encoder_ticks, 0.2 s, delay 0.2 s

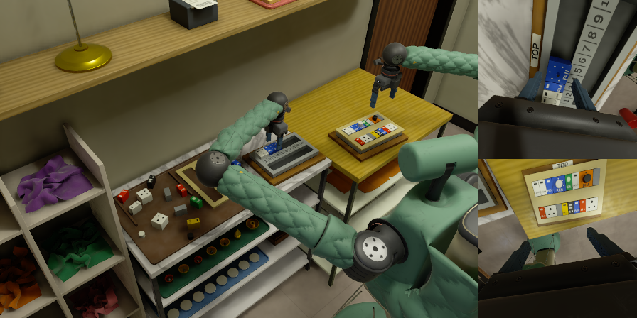R joints 149 66 -120 124 -58 99 -126, 539 -349 1105, 0 0 -100, 0 -100 0, 110. L joints 110 31 -103 102 -75 85 -22, 754 45 920, 0 3 -100, -100 0 0, 59. Torso joints 468. Base. Camera -345 1020 2130, 61 -44 -67, -58 -81 0
3746,2798,678,3454,1384,3171,613,110,3299,2402,876,3207,1200,3021,1798,59,468,0,0,2048

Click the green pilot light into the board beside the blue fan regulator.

3745,2797,678,3454,1384,3170,613,110,3334,2507,865,3253,1207,3044,1791,59,468,0,0,2048
